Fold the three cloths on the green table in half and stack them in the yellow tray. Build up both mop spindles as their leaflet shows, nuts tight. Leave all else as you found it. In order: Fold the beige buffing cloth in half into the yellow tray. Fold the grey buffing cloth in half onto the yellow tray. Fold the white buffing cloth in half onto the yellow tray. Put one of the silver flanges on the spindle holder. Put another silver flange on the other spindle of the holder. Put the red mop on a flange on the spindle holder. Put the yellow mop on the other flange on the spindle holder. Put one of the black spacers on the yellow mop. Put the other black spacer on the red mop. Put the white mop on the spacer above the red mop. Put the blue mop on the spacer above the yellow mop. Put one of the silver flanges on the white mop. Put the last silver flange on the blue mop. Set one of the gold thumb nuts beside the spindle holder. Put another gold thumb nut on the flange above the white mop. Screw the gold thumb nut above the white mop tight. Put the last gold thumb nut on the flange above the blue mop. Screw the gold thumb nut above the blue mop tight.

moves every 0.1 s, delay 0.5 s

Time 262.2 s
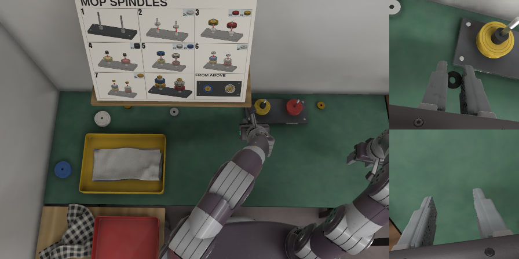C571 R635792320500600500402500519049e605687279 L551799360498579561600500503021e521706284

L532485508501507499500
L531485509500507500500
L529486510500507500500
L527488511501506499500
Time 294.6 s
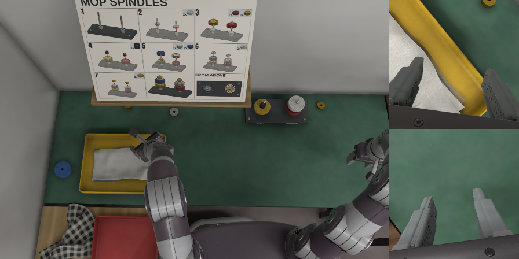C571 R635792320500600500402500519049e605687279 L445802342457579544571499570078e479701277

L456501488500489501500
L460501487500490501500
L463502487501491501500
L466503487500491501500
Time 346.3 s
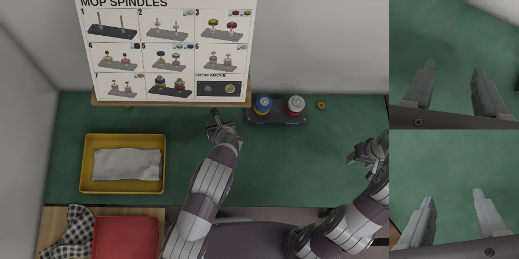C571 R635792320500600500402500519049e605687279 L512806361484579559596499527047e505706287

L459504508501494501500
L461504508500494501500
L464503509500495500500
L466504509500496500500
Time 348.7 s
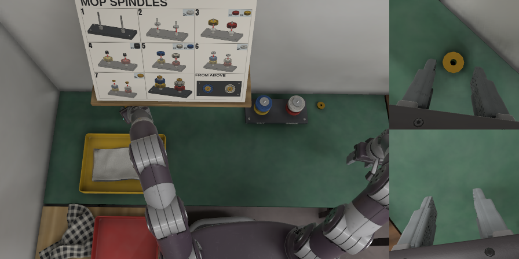C571 R635792320500600500402500519049e605687279 L434815382466579551583500556047e469720306

hold
L497501502
L496502503
L495503504
L495503505
L495503505
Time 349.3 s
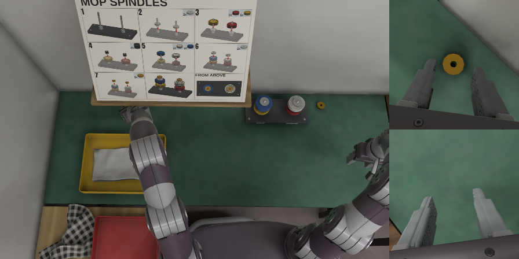C571 R635792320500600500402500519049e605687279 L434815382466579551583500556047e468720306

L495503504
L496502502
L497500501
hold
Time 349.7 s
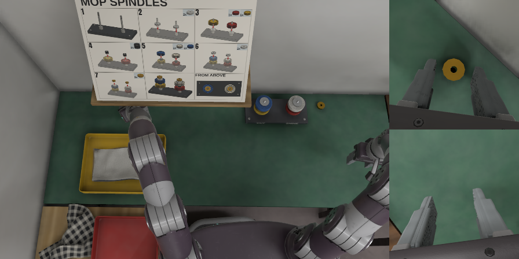C571 R635792320500600500402500519049e605687279 L432817384466579551583500556047e467722308

L500499500
hold
hold
hold
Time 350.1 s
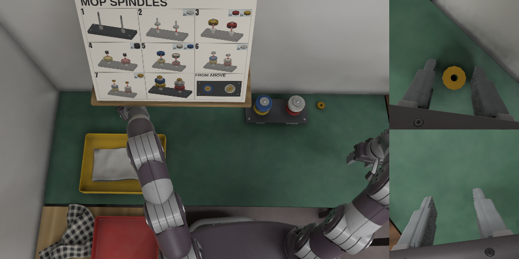C571 R635792320500600500402500519049e605687279 L431818386466579551583500556047e466724309

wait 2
L500499499500500500460
L500499499500500500460
L500499499500500500460
L500499499500500500490
L500499498500500500490
L500499498500500500490
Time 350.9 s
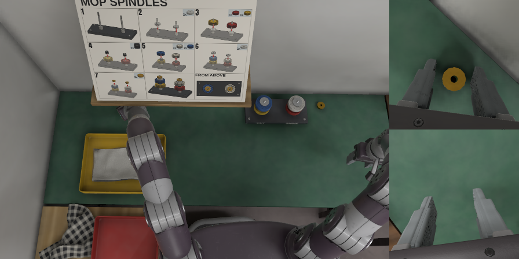C571 R635792320500600500402500519049e605687279 L431818386466579551583500556047e466724310

hold
hold
hold
hold
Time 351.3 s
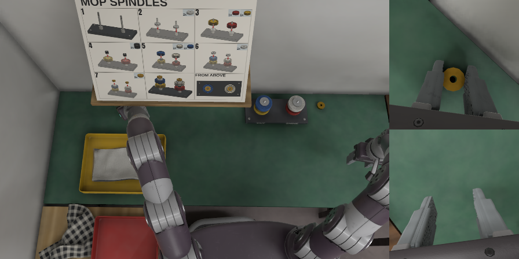C571 R635792320500600500402500519049e605687279 L431818386466579551583500556029e466724310

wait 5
L501499498
L502498497
L504496496
L506495494
L510495491
L513493490500501500500
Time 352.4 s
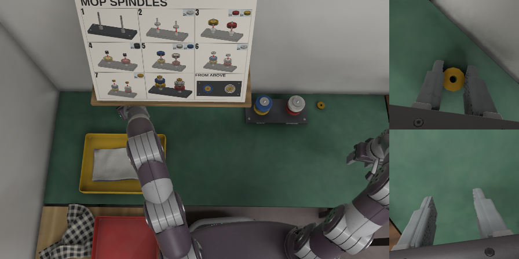C571 R635792320500600500402500519049e605687279 L431818386466579551583500556029e466723310

L518494488
L522495487500501500500
L526495487500502500500
L529495487500502500500
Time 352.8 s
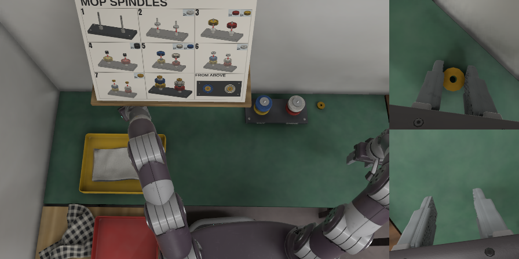C571 R635792320500600500402500519049e605687279 L433817384466579551583500556029e467722309

L531495486500503500500
L534495487500503500500
L537495487500504499500
L540496488499506499500
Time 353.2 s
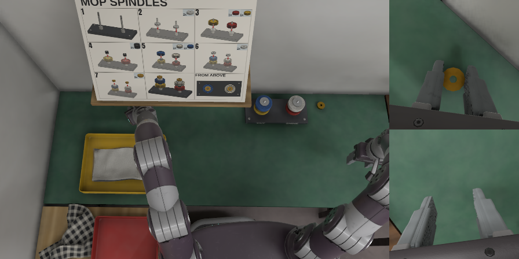C571 R635792320500600500402500519049e605687279 L441815380466579552584500555029e472719305

L543495488499507500500
L546495489500507500500
L548494489500508500500
L549495489500508499500
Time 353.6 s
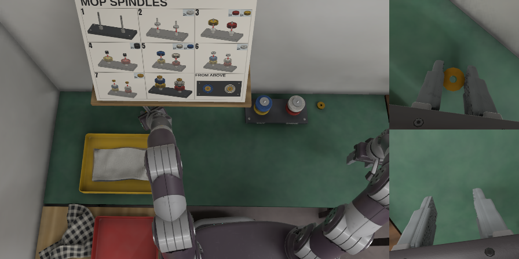C571 R635792320500600500402500519049e605687279 L457812374469578554586500550029e481715298

L549495489500508499500
L549496490500509499500
L550497490499509500500
L550498490499508500500
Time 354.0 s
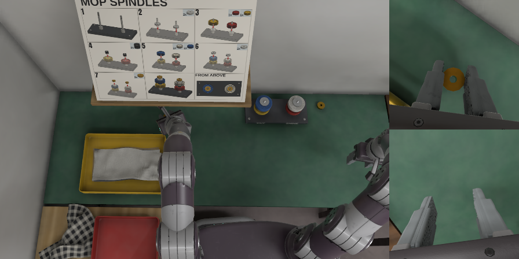C571 R635792320500600500402500519049e605687279 L476810369474578556591500541029e490711293

L550499490500508500500
L550499490500508499500
L549500489500509499500
L549500489500509499500
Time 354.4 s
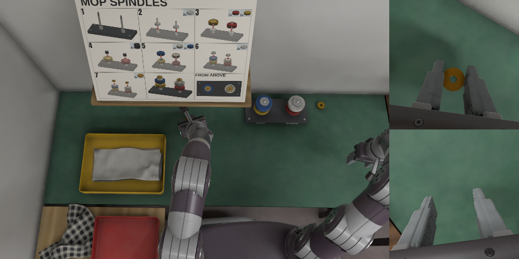C571 R635792320500600500402500519049e605687279 L496809365481579559595500530029e499709289

L549500490500508500500
L550500490500508500500
L550500490500508499500
L549500490500508499500
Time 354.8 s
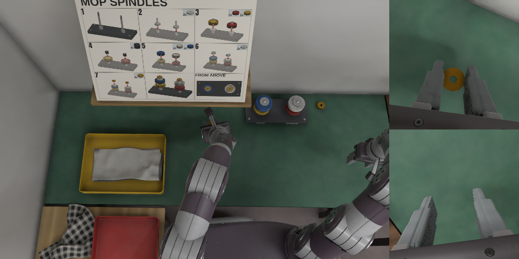C571 R635792320500600500402500519049e605687279 L518809361488579560598500519029e508709287

L547500491500508499500
L545501491500508500500
L542502492500507499500
L539504494500506499500
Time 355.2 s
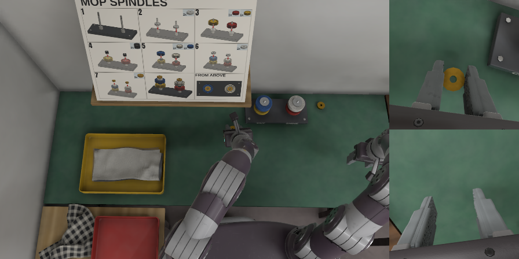C571 R635792320500600500402500519049e605687279 L539809356495579561600501508029e518710285

L533506495500505499500
L528506496500505500500
L521507497500504500500
L515508497
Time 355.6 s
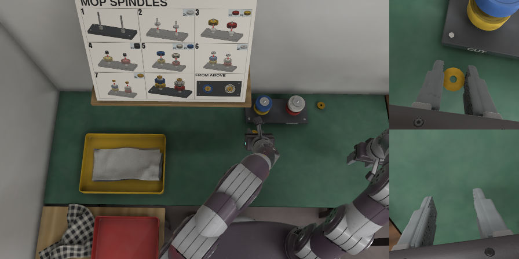C571 R635792320500600500402500519049e605687279 L558810353501579562600501498029e527712284

L510507498500502499500
L505505499
L501504499
L500502499
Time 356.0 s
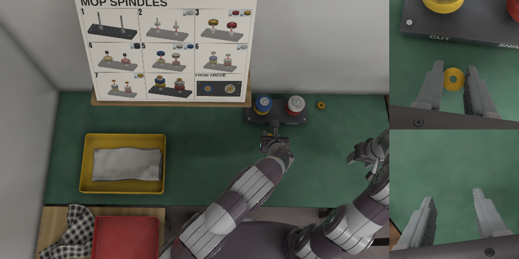C571 R635792320500600500402500519049e605687279 L570813351505579561600501491029e532715284

hold
L499499499
hold
hold
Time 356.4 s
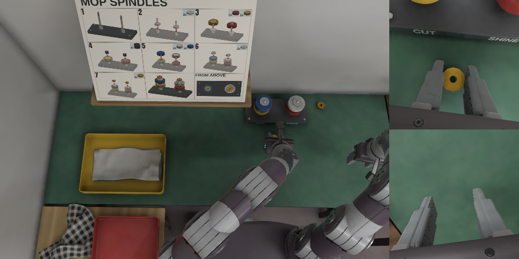C571 R635792320500600500402500519049e605687279 L573816351506579561599500489029e535719284

hold
hold
L498499499
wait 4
L499500499
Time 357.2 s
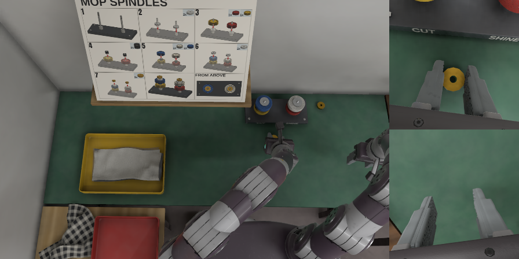C571 R635792320500600500402500519049e605687279 L574817351507579561599500489029e535719284

L499501499
L499501499
L500501499
L500501499
L499502499
L499502499
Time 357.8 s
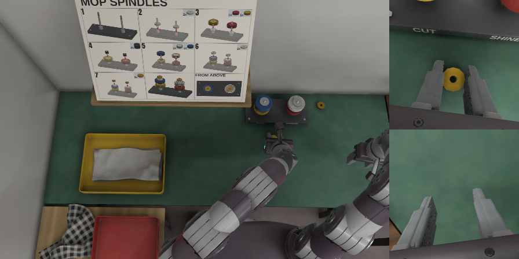C571 R635792320500600500402500519049e605687279 L573817351507579561599500489029e535720285

L499501499
L499499499
hold
hold
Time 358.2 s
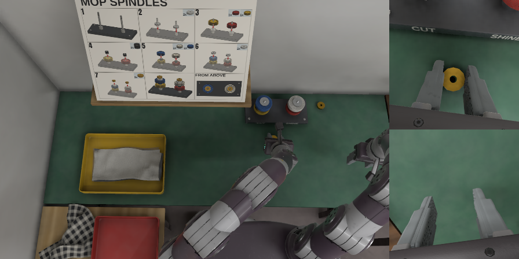C571 R635792320500600500402500519049e605687279 L573818351507579561599500489029e535720285

hold
hold
hold
L499499499500500500517
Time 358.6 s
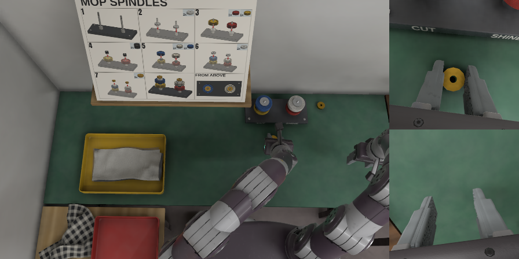C571 R635792320500600500402500519049e605687279 L573818351507579561599500489029e535721285

hold
hold
hold
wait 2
L499498499
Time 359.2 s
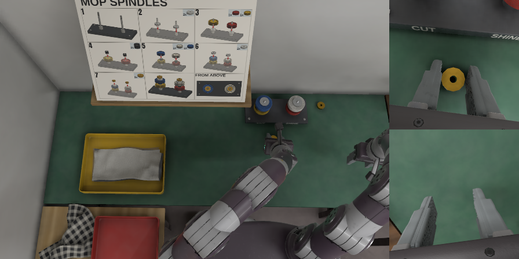C571 R635792320500600500402500519049e605687279 L573818351507579561599500489046e535720285

L499496498
L499493496501500500500
L497490494501500500503
L493488492500499500500
L489485490498498500500
L482483488497497500500
L476482486496496500507
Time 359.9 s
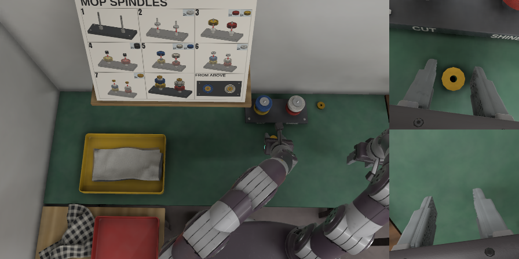C571 R635792320500600500402500519049e605687279 L573817350507579561599500489046e535720285

L469482485495494500500
L464483483494493500505
L459484482493492500500
L456487482492490500504
